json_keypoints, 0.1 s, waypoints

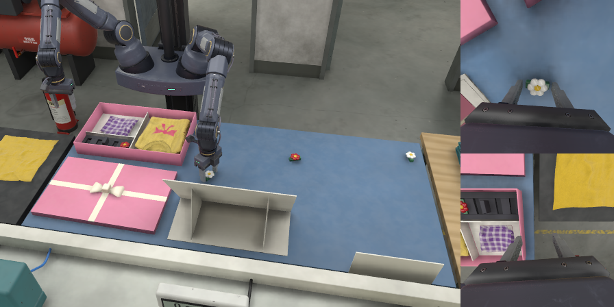R 466 -313 172, 1 0 -100, 9 -100 0, 63. L 614 326 21, 0 0 -100, -86 51 0, 60. Base. Camera 1728 592 1213, -72 -12 -69, -16 99 0
{"right": {"points": [465.1, -313.3, 292.0, 462.0, -271.5, 172.1, 469.5, -354.6, 172.0]}, "left": {"points": [613.0, 325.9, 140.6, 579.0, 346.7, 20.6, 648.0, 305.9, 20.7]}, "base": [0.0, 0.0, 0.000]}

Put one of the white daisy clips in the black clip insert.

{"right": {"points": [465.2, -313.2, 292.0, 462.3, -271.4, 172.1, 469.4, -354.5, 171.9]}, "left": {"points": [614.0, 326.3, 141.3, 581.3, 345.7, 21.4, 646.1, 307.3, 21.1]}, "base": [0.0, -0.5, 0.000]}
